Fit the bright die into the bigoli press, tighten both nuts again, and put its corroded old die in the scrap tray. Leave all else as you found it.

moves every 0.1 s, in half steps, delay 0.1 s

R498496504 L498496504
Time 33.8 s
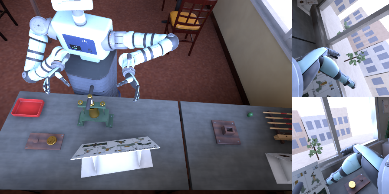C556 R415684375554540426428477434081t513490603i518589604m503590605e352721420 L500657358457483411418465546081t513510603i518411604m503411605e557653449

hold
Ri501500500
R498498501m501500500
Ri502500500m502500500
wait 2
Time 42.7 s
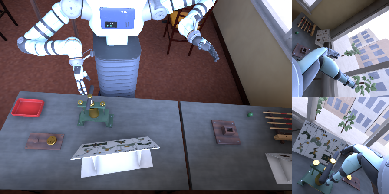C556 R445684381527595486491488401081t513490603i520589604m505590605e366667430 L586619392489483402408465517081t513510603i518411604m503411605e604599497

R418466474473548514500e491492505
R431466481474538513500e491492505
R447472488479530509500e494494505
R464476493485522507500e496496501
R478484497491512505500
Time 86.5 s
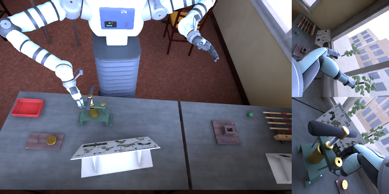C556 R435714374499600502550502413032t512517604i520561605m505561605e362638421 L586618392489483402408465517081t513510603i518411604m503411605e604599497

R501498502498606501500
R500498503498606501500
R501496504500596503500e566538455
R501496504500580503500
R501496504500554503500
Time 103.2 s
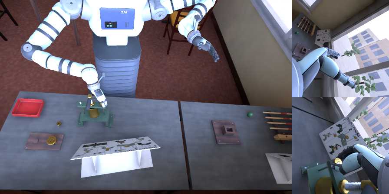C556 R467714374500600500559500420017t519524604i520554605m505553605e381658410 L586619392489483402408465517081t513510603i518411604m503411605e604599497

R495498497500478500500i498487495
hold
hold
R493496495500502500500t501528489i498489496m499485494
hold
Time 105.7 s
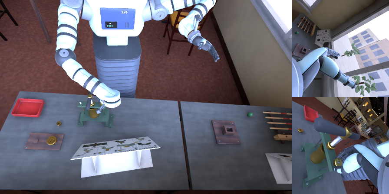C556 R467714374501600500433500574020t509524605i520555606m506556605e426650396 L586619392489483402408465517081t513510603i518411604m503411605e604599497

R496496501500400500500e496484495
R496498501500402500500i498491497
R497496500500404500500
R497496500500414500500
R497496500500430500500t505516496m499495499
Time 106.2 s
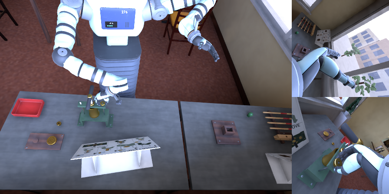C556 R467714375500600500400500497019t509523604i520554605m506555605e423650396 L586619392489483402408465517081t513510603i518411604m503411605e604599497

R498496501500460500500t505517495i499491497
R497496500499488498500t505518495i499490497m500495498
Rt504517495i499491497
hold
R497496500500502500500t503513497i499493498m500497499
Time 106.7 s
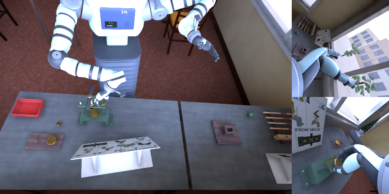C556 R467714375500600500411500455019t510523605i521554605m505555605e417655398 L586619392489483402408465517081t513510603i518411604m503411605e604599497

Rt501505499i499497499m500499500
Rt500499500i500501500m499500500
Rt500499500m500501500
R498498501t500499500i500502500m500502500
Rt501499500i500503500m500503500
Rt501496500i500506500m500505500
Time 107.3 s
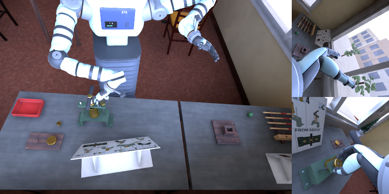C556 R467714374500600500410500455024t509520605i520556605m505556605e417655398 L586619392489483402408465517081t513510603i518411604m503411605e604599497

Rt503496500
Rt503497500
Rt502500500
Rt501501500
hold
Rt501501500
hold
R498496501500502500500
R498498501500524500500
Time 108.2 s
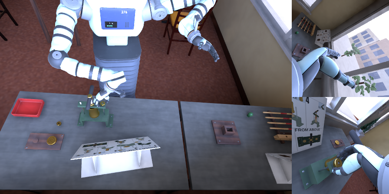C556 R467714374500600500410500456031t512517605i521561605m505561605e417655398 L586619392489483402408465517081t513510603i518411604m503411605e604599497

R497498502500554500500
R497496502500578500500
R498496501500592500500
R497496500500600500500
R498496501499602498500
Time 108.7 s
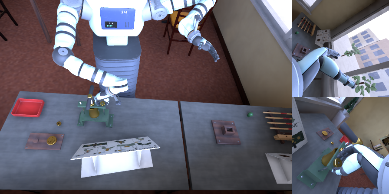C556 R467714375500600500400500500031t513518605i521561605m505561605e426647395 L586619392489483402408465517081t513510603i518411604m503411605e604599497

R497496502499602498500
R497496502500600500500
R496496501500600500500
R497498502500600497500
R497498502500600497500e442518501
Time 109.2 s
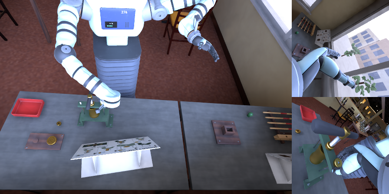C556 R467714374499600500445500583031t513518605i521561605m505561605e427644395 L586619392489483402408465517081t513510603i518411604m503411605e604599497

R496498501500600500500
R494498502500600500500
R494498502500600497500
R496498501499602498500
R497498502499602498500
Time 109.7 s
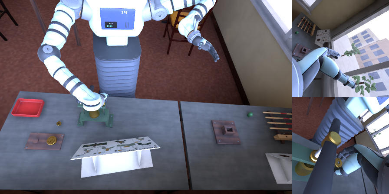C556 R467714374499600500546500589031t513518605i521561605m505561605e407647396 L586619392489483402408465517081t513510603i518411604m503411605e604600497

R495498504498600497500e413486526
R497496502498600497500
R497498502499598498500
R497498502497594500500
R498496504496582498500
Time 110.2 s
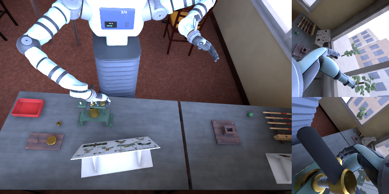C556 R467714374498600501599501512031t513518605i521561605m505561605e387641402 L586619392489483402408465517081t513510603i518411604m503411605e604599497

R502496509498568497500
R503496510500562497500e478532515
R501498507502572499500e473576524
R496498501497590500500
R496496498497600500500
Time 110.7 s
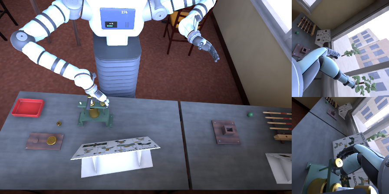C556 R467715375499600502583502444031t513518605i521561605m505561605e382641405 L586619392489483402408465517081t513510603i518411604m503411605e604599497

R500494500497604500500
R501496502497604500500
R501496502497602502500e570544482
R500498503498594504500
R501496504498580501500
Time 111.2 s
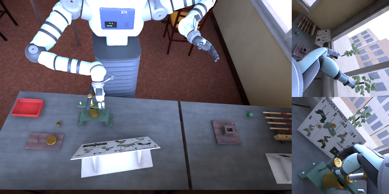C556 R467714374501600501501501400031t513518605i521561605m505561605e392656404 L586619392489483402408465517081t513510603i518411604m503411605e604599497

R499496506498554501500
R498498504500524503500
R497498502
hold
hold
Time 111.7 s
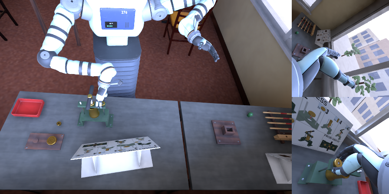C556 R467714374501600500460500408031t513518605i521561605m505561605e402660402 L586619392489483402408465517081t513510603i518411604m503411605e604600497

hold
Rt500504500i499497500m500497500
Rt500506500i499495500m500495500
Rt500506500i500495500m500495500
Rt500501500i500495500m500495500
Rt500504499i500499500m500499500
